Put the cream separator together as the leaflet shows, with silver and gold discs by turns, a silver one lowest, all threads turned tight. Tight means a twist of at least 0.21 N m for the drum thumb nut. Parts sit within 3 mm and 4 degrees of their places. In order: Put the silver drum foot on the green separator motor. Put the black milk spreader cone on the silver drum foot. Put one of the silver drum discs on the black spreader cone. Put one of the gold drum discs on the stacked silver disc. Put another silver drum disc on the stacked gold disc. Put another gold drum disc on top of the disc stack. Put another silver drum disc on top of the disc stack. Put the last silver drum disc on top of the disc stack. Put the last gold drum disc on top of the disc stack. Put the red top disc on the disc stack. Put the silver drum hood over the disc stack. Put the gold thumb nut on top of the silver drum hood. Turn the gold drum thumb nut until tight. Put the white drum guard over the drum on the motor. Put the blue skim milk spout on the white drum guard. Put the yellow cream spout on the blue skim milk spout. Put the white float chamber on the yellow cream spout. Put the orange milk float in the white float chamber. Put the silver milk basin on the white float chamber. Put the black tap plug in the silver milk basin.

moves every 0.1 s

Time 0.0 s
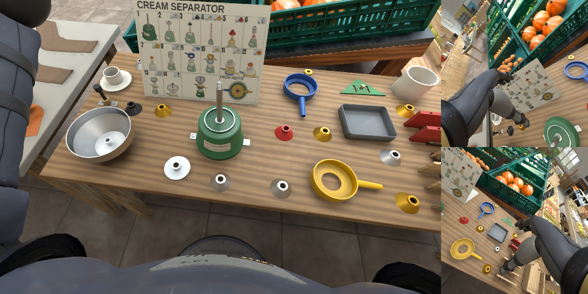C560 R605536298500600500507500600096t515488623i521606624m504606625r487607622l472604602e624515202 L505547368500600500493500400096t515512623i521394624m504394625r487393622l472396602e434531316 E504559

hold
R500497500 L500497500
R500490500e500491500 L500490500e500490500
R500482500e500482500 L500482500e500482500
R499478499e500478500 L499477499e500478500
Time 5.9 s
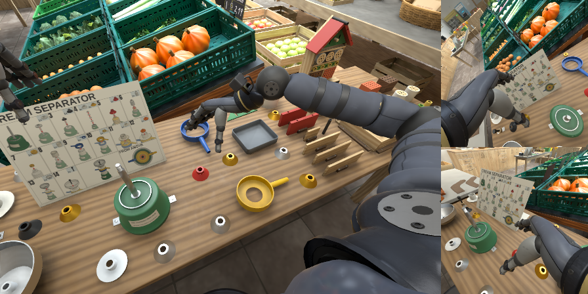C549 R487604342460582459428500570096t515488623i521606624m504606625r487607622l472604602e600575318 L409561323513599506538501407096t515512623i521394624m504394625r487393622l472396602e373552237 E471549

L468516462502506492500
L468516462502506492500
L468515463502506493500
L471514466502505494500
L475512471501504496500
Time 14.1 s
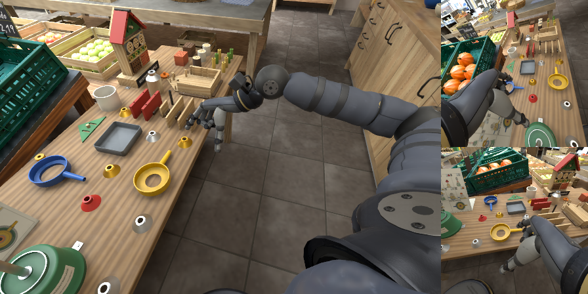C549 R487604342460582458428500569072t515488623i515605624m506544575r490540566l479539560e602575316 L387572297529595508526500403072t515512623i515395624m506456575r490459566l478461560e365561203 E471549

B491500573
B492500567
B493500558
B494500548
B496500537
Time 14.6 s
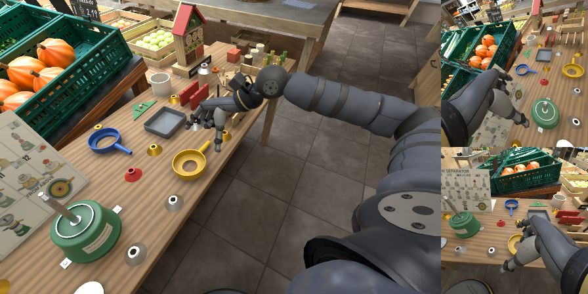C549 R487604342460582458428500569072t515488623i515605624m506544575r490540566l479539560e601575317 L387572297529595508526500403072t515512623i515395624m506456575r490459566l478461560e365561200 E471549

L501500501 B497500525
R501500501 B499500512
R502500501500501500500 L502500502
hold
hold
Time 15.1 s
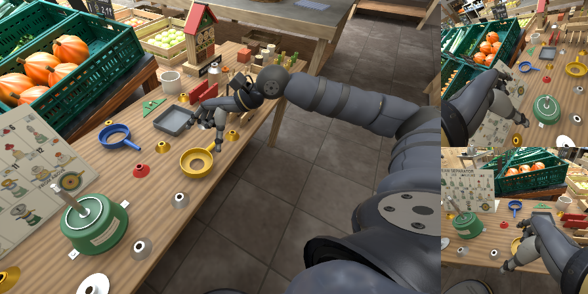C549 R487604342460582459428500570072t515488623i515605624m506544575r490540566l479539560e599575318 L387572297529595508526500403072t515512623i515395624m506456575r490459566l478461560e365561198 E471549

hold
hold
hold
E510501
E535502
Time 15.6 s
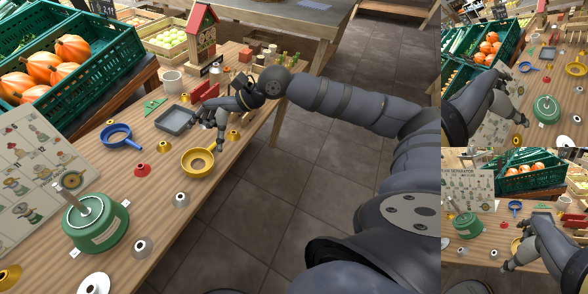C549 R490604342459582459430500571072t515488623i515605624m506544575r490540566l479539560e601575316 L389572299529595508524500403072t515512623i515395624m506456575r490459566l478461560e365561201 E472549

E568503
E599504
E618505
E620505
E604504
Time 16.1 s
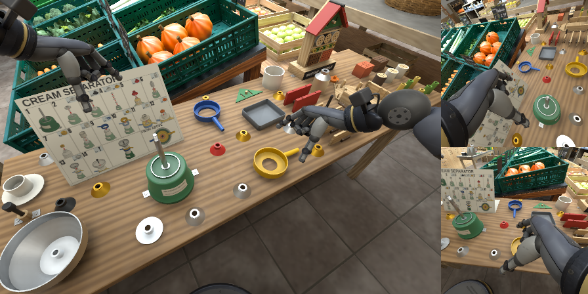C550 R551603331444582486476500597072t515488623i515605624m506544575r490540566l479539560e633574251 L442571346529595492471500404072t515512623i515395624m506456575r490459566l478461560e371561274 E503550

E573503
hold
hold
hold
hold
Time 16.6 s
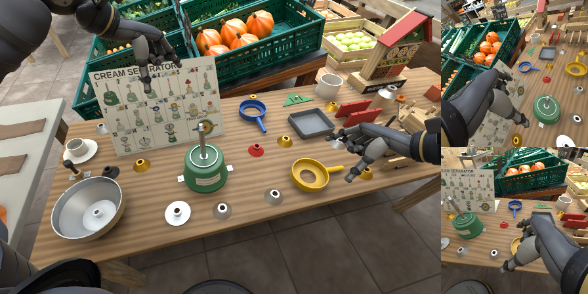C551 R570603319443582497495500600072t515488623i515605624m506544575r490540566l479539560e636574225 L466571355527595486453500412072t515512623i515395624m506456575r490459566l478461560e383561298 E514550

hold
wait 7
R494502499t500504501i500490502 Lt500496501i500508501
R487505498t500512502i500483502 Lt500488501i500516501
R476509497t500511501i500484501 Li500515501
R465512496t500512500i500489500 Lt500487500i500513500
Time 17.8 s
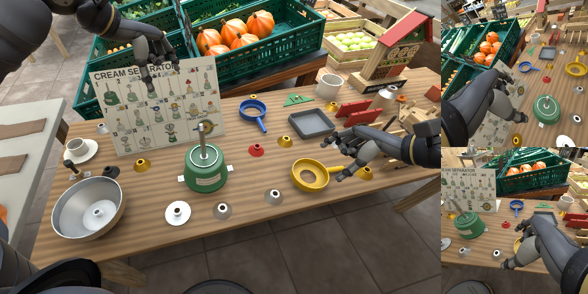C551 R564605319443582497495500600054t515498625i515590626m506544575r490540566l479539560e635576227 L466571355527595486453500412054t515502624i515409625m506456575r490459566l478461560e383561298 E514550

R456515495t500510500i500496500 Lt500488500i500506500
R451516495t500511500i500495500 Lt500489500i500505500
R450516495t500505500i500496500 Lt500494500i500503500
R450515494t500503500 Lt499500500i500501500
R450514494t500503500 Lt500492500i500510500m500500498r500500499l501500498
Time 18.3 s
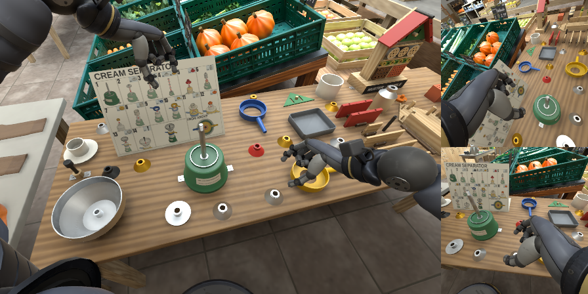C551 R539613316443582497495500600038t515510625i515582626m506544575r490540566l479539560e628588240 L466571355527595486453500412038t515490624i515418625m506456575r490459566l478461560e383561298 E514550

R449514494t500508499i501491499m500500499r500501499l500500499 Lt500498500i500501500m500500499r500501500l500500499
R449513495t500501500i500499500r500501500 Lt501492499i501508499r500500499
R449512494t500499500e467527530 Lt500502500i500496500m500500501r500500501
R449511494t500498500e464525529
R449511495m500500501e460525526
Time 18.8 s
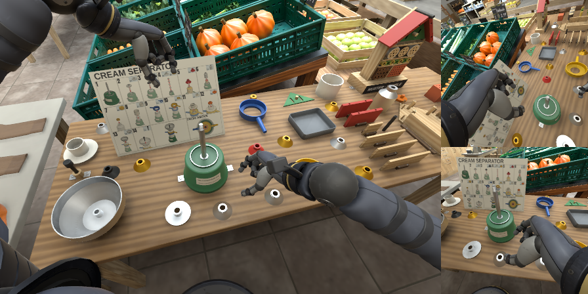C551 R511620313443582497495500600035t515512624i515580626m506544574r490541566l478539559e611603256 L466571355527595486453500412033t515486624i515420625m506456574r490460566l478461559e383561298 E514550

R449512495i500501500e457524522
R449513494e455522519
R450514494e455521516
R451516494e455519512
R452520495e456517507
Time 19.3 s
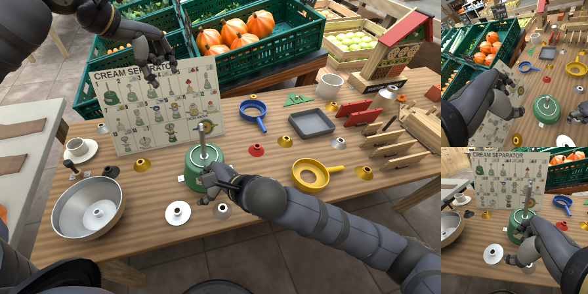C551 R484627310443582497495500600035t515513624i515581626m506544575r490541566l478539559e587615265 L466571355527595486453500412035t515487624i515419625m506456574r490460567l478461559e383561298 E514550

R455524495e460515502
R466527496
R478529497
R490524498
R498516499
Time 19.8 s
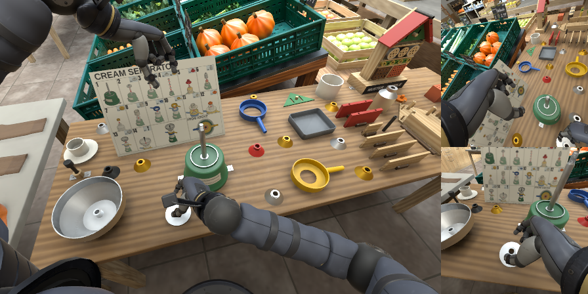C551 R468642308443582497495500600035t515513624i515581626m506544575r490541566l478539559e573622264 L466571355527595486453500412035t515487624i515419625m506456574r490460567l478461559e383561298 E514550

R501507500
hold
R500500500
hold
R500500500t500504500i500496500
R500503500t500505500i500495500
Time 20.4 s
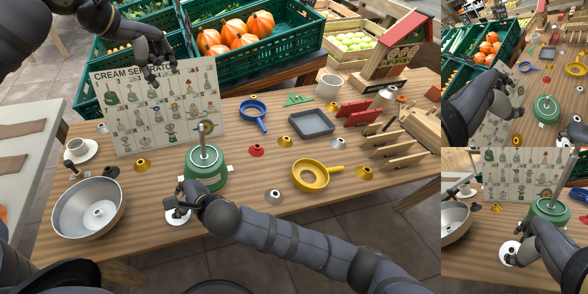C551 R468643308443582497495500600034t515513624i515580626m506544575r490541566l478539559e573623263 L466571355527595486453500412035t515487624i515419625m506456574r490460567l478461559e383561298 E514550

R500507500t500505500i500495500
R500513499t500504500i500495500
R500518499t500504500i500495500e502503496
R501521499i500494500
R501519500t500504500i500494500
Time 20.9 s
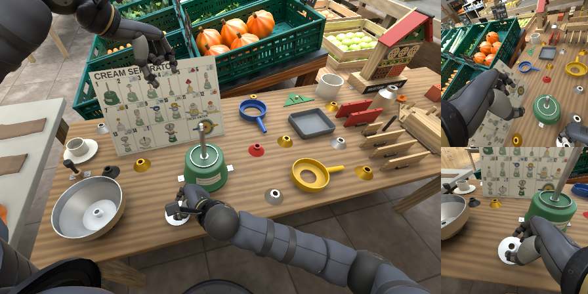C551 R468651308443582497495500600023t515520624i515572626m506544575r490541566l478539559e574624260 L466571355527595486453500412035t515487624i515419625m506456574r490460567l478461559e383561298 E514550

R500515500t500504500i500494500
R500509500t500504500i500494500
R500504500t500504500i500494500
Rt500504500i500494500
Rt499499500i500494500
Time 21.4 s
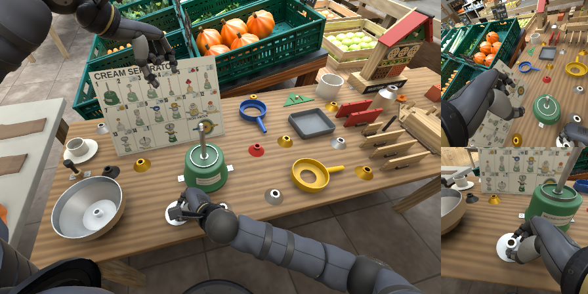C551 R468655308443582497495500600014t516525624i515564626m506544575r490541566l478539559e574625259 L466571355527595486453500412035t515487624i515419625m506456574r490460567l478461559e383561298 E514550

Rt499503500i500495499
Rt501512497i502488496m500500497r500500498l501500499
Rt501518495i502486494r500500497l501500497
Rt500511497i501492497m500500497
Rm500500497r500500497l501500497
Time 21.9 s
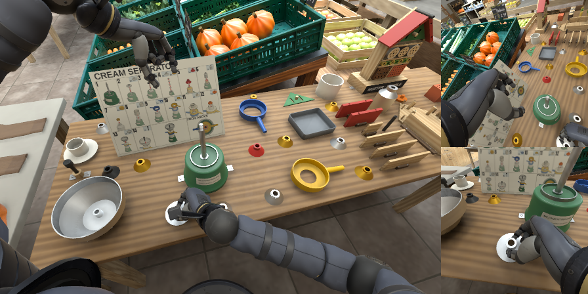C551 R468655308443582497495500600012t515526624i515562625m506544572r490541563l479539557e573625259 L466571355527595486453500412035t515487624i515419625m506456574r490460567l478461559e383561298 E514550

Rt501509498i502491497m500500497r500500497
Rm500500497l501501498
Rm500500497r500500497l500500498
hold
R500499500m500500497r500501497l500500498 L500501500
R500494500 L496505500
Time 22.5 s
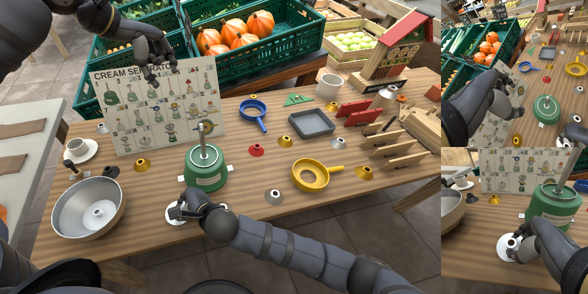C551 R468655308443582497495500600012t515526624i516562625m506544566r490541558l479539553e573625259 L466571355527595486453500412035t515487624i515419625m506456574r490460567l478461559e383561298 E514550

R500486500m500500497r500501498l500501499 L491512501500501499500
R501472500 L481522501499502498500
R501460501m500501498r499501499l500501499e501489516 L472532501498503497500
R502452504t502511498i501489497r499501499l500501499e500484522 L465538501497503496500
R504449506t502514497i501486496l500501499e498483523 L462541501497504495500
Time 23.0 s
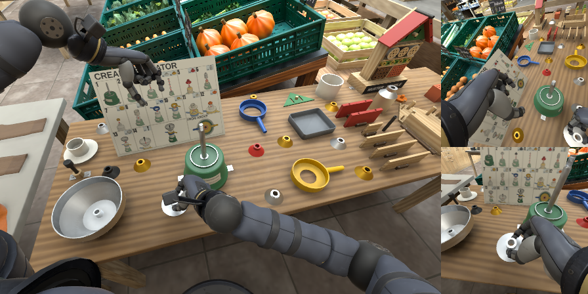C551 R469636309443582497495500600012t515526624i516562625m506545563r490542557l478541551e574621265 L453587355531593482449500414035t515487624i515419625m506456574r490460567l478461559e376562287 E514550

R506447508t502516496i502484495r500501499e498482523 L461541500497505495500
R508447510t502518495i503482494l500501500e498479524 L460539498497505495500
R510448514t502520494i503480492e499477524 L459537496497505495500
R511450517e499476524 L458536494496505495500
R513452520e501474523 L456534493496505495500
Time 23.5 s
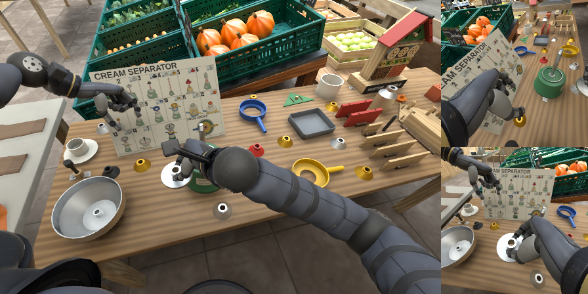C551 R474609316443582497495500600012t515526624i515561625m506545563r490543556l478542551e573610278 L431607353538588472441500419035t515487624i515419625m506456574r490460567l478461559e369560275 E514550

R515454524t502521494 L456533491496506495500
R517458529 L456533490497506495500
R519462532 L457535489497505496500
R520469538 L460538489496505497500
R520478542 L465541489497504497500
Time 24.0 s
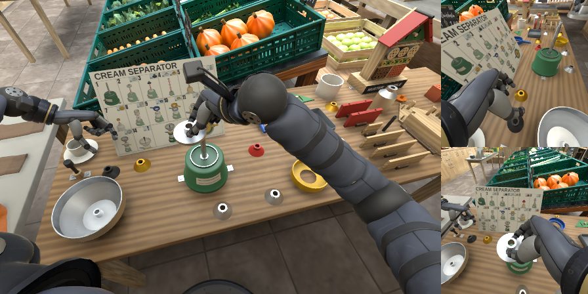C551 R483589334443582497495500600012t515526624i515561625m506545563r490543556l478542551e575596287 L408626347542583463434500425035t515487624i515419625m506456574r490460567l478461559e369562274 E514550

R517492538 L474543491498503498500
R512504529 L483542494
R507509516 L492532497
R503509506 L497520498
R501506500 L500509499
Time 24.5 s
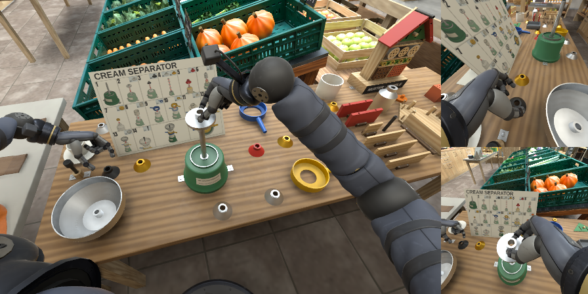C551 R488591344443582497495500600012t515526624i515561625m506545563r490543556l478542551e577594287 L401643345543582461433500426035t515487624i515419625m506456574r490460567l478461559e372570277 E514550

R500502499
hold
hold
R500503499 L501505500t500494500i500505500
R501509499500500501500 L501511499
R501518500 L501519499i500505500
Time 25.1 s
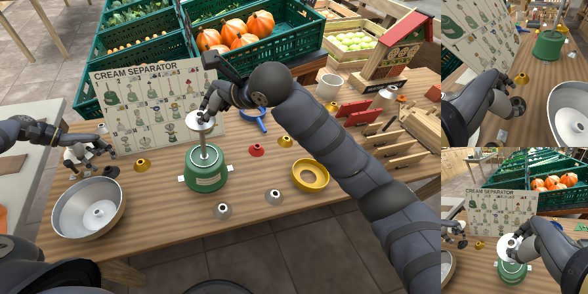C551 R488593344442582497495500600012t515526624i515561625m506545563r490543556l478542551e577596286 L402646345542582461433500426029t515483624i515422625m506456574r490460567l478461559e372572278 E514550

R501525500 L500524500t500496500i500505500
R500530500e505513490 L501522500t500496500i500505500
R500533500 L500515500i500505500
R501534499 L500507500t500496500i500505500
R501534499 Lt500496500i500505500
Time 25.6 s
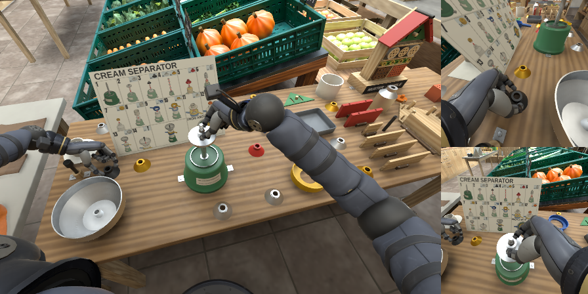C551 R488609344442581497495500600012t515526624i515561625m506545563r490543556l478542551e579604280 L402655345543582461433500426020t515478624i515429625m506456574r490460567l478461559e375578281 E514550

R500534500 Lt500496500i500505500
R500534500 Lt500496500i500505500
R500532500 Lt500495500i500505500
R500528499 Lt500496499i500504499r500500499
R501519499 Lt500493498i500507498m500500498r500500497l501499498
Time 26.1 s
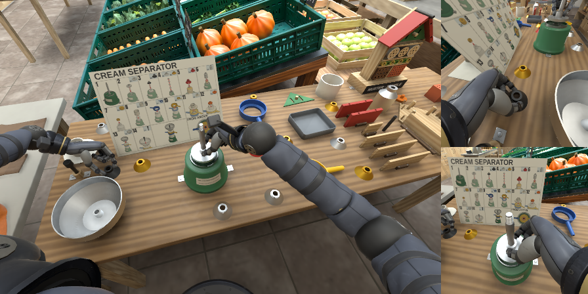C551 R488627344442581497495500600012t515526624i515561625m506545563r490543556l478542551e579612274 L402655345542582461433500426015t515474625i515434626m506456574r490460566l478461559e375578281 E514550

R501512500 Li501507498m500500497
Lt500491498i501509498m500500497r500500497l501500497
R500502500 Li501508498m500500497r500500497l500500498
Lm500500497l500500498
Lm500500497r500499498l500499499
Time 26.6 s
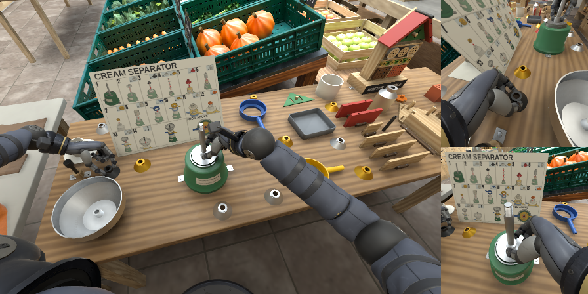C551 R488630344442581497495500600012t516526624i515561625m506545563r490543556l478542551e579613273 L402655345542582461433500426013t515473624i516436625m506456569r490460562l479460555e375578281 E514550

Ll500499499
hold
Rt501516495i502485495 L500499500
R500501500t501505499i501495499 L500494500e498492500
R501500500t500499500i500501500 L501486500
R504496500t500498500i500502500 L505473500t501491498i501508498m500500499r499499499l500500499
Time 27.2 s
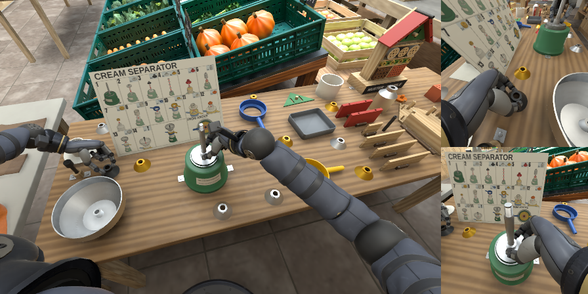C551 R488630344442581497495500600014t516525624i515562625m506545563r490543556l478542551e579613273 L402652345542582461433500426012t515473624i515436625m506456568r490459561l478459555e374575280 E514550

R509491499t500497500i500503500 L511462500t501490498i501509498m500500497r499499498l500500498
R520487496500502500500t500496500i500504500e517494498 L520455500r500499497l500499498
R531487492500505500500t500490500i500514500m500498503r500498504l501498502 L528454499m500500497l500499498
R541494486500509500500t499489500i499516500m500499504r500499504l500499503 L535457499i501510497m500499498r500499498l500499498
R547502481499512500500t499493500m500498508r500498507l501498505 L539460499
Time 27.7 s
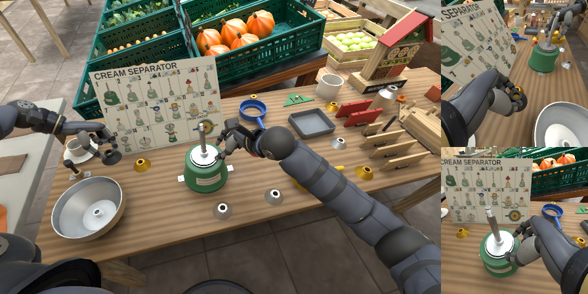C551 R500625341442582501503500600029t516515624i515576626m506544566r490541559l478541553e589612268 L414630345542582461433500426012t515472624i515436625m506456564r490458558l478458552e369563274 E514550

R549509478499513500500t499497500i500505500m500499507l500499503 L541463500
R549512478500514500500m500500506r500500503l501498503 L543465500
R549515477500514500500r500500502l501499503e530504458 L544467499
R548516477500514499500r500500502e529500457 L545468499
R547518478500512499500m500500501r500500502e527498456 L546470500
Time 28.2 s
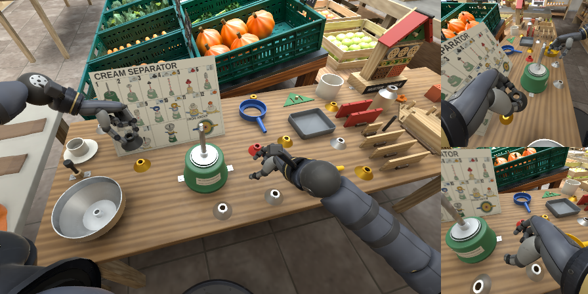C551 R527631330445582516528500596035t515512624i515581625m506543574r490540565l479538558e605615246 L437611344542582461433500426012t515472624i515436625m506455564r490457557l478458551e369561274 E514550

R545520479500510500500l500500501e525496456 L546470500
R537523483499506500500r500500501e521493462 L547471500
R528523487e516492471 L547471500
R516520493e508495482 L547472499
R506515498e502500492 L547473499
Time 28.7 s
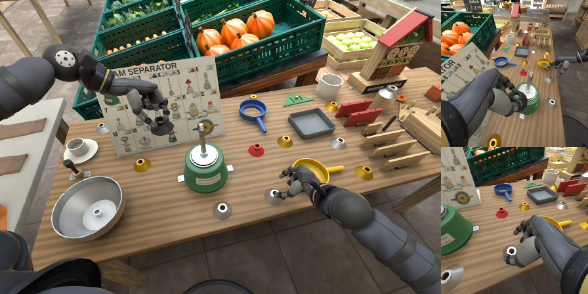C551 R544643322446582521537501593035t515512624i515581625m506543574r490540566l479538559e615612229 L462596344542582461433500426012t515472624i515436625m506455564r490457557l478458551e374566285 E514550

R500508500 L548475500
L548479500e522503531
L540490499e519503524
L529501499e514504516
L515508499
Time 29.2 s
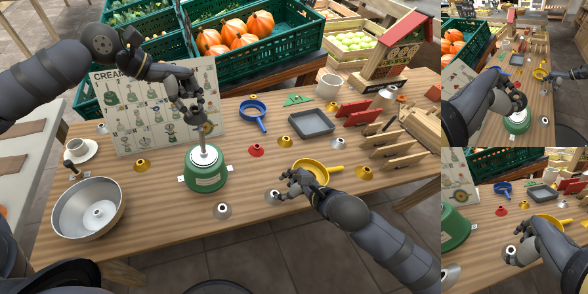C551 R544645322446582521537501593034t515512624i515581625m506543574r490540566l479538559e614613228 L484588344542582461433499426012t515472624i515436625m506455564r490457557l478458551e385568299 E514550

L504509500
L499507500
hold
hold
hold
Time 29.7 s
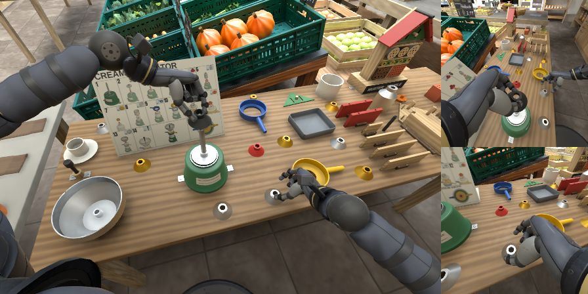C551 R545645322447582521537501593034t515512624i515581625m506543574r490540566l479538559e615613228 L486590344542582461433500426012t515472624i515436625m506455564r490457557l478458551e385569299 E514550

R500504500501500500500t500505500i500495500 L500502499501500499500t500492498i501508498m500500499r500500499
R500510501 L500505499502500498500i501507498
R499518500501500500500t500505500i500495500 L500513499t500493498m500500501
R500523500t500504500i500495500 L500522499501500499500t500494499i501506499r500500501l501500501
R500520500t500504500i500495500 L500529499501500499500l501501501
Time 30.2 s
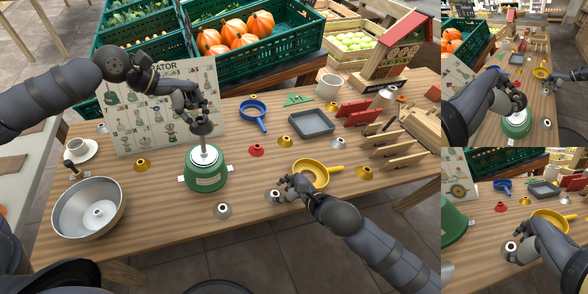C551 R545652322447582522537500593025t515518624i515574626m506543574r490540566l479538559e613615226 L486598344544582463433503426012t515473624i515436626m506455564r490457557l478458551e384571297 E514550

R500513500t500504500i500495500 L500532500m500501501l501501502
R500506500t500504500i500495500 L500533500m500501502r500501501
R500502500t500504500i500494500 L500533500t501495499i501506498
Rt500504500i500494500 L500534500
Rt500505500i500494500 L500533500r500500501
